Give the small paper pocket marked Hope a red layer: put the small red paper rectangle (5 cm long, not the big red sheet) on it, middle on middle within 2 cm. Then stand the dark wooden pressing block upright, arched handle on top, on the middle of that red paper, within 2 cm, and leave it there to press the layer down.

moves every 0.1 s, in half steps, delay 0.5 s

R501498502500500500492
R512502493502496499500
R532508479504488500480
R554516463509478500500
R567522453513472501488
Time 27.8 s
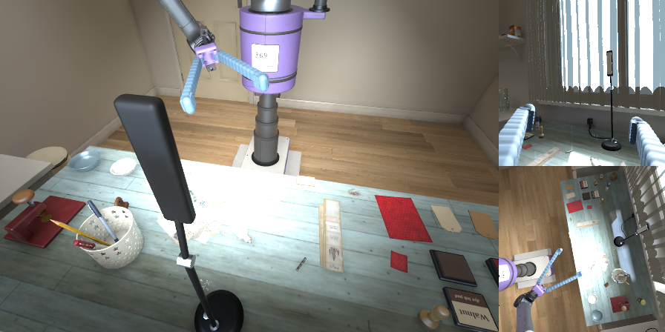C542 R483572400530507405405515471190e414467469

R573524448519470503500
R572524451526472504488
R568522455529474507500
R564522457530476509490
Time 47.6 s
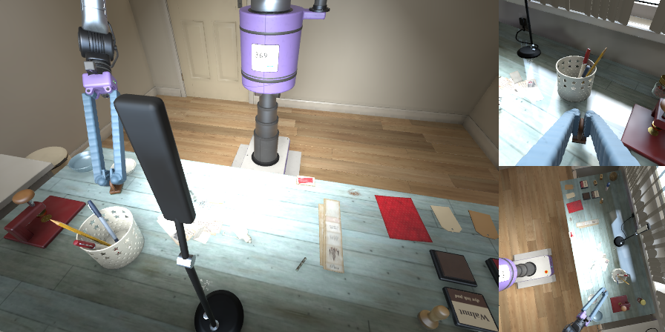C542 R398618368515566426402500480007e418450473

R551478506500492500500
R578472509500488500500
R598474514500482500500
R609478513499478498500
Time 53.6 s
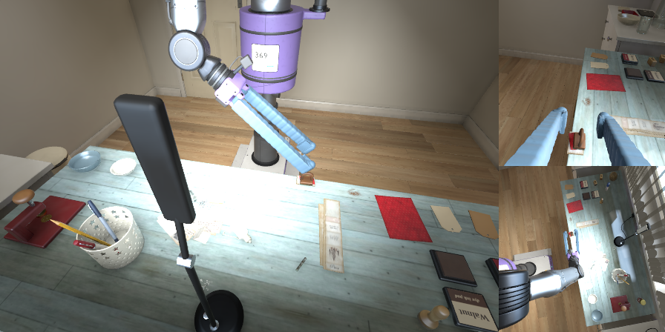C542 R540609383573566483477499403062e477440436

hold
hold
hold
R501496502
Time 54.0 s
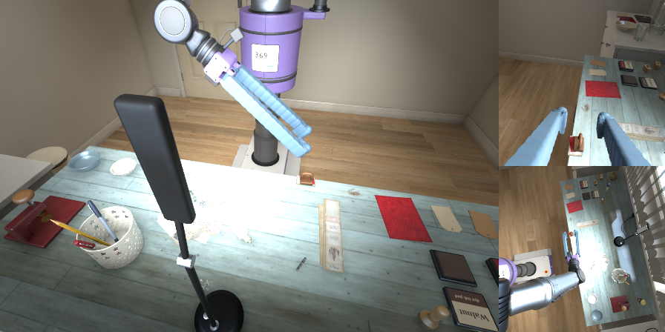C542 R535598383573566483478500402062e476429443

hold
hold
hold
hold
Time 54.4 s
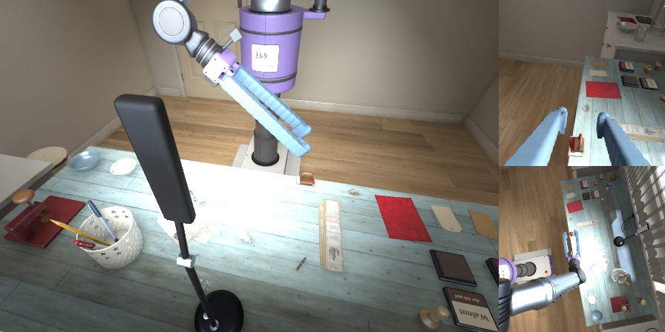C542 R536598383574566484478500402062e476430442

hold
hold
hold
hold
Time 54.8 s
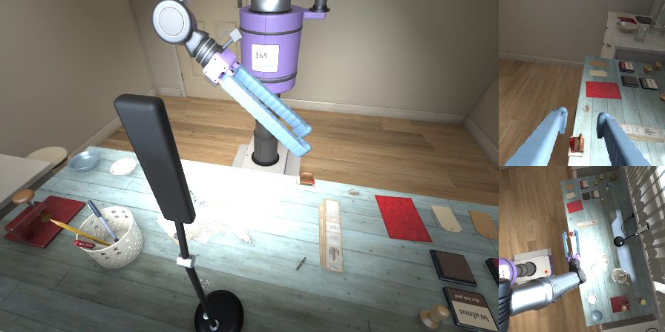C542 R536598383574566484478500402062e476429442

hold
hold
hold
hold
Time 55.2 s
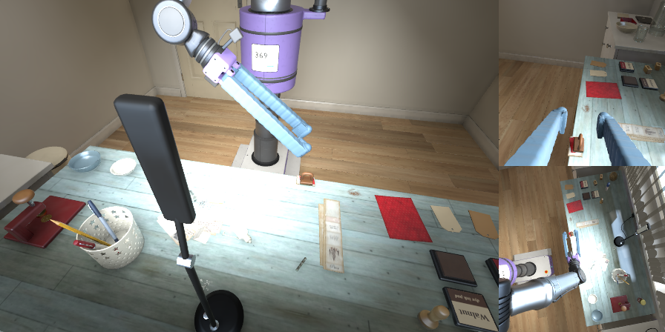C542 R536598383574566484478500402062e476429442

done
